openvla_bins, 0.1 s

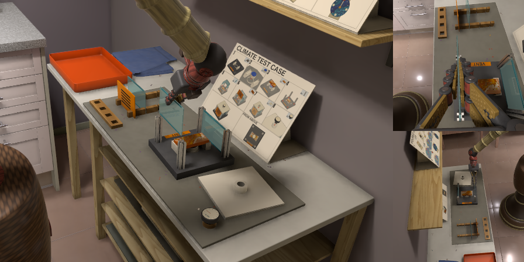R -75 -92 1323, -39 30 87, 87 -20 46, 2. Camera 836, 7 -85 -52

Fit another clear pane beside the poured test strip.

128 128 128 128 128 128 0
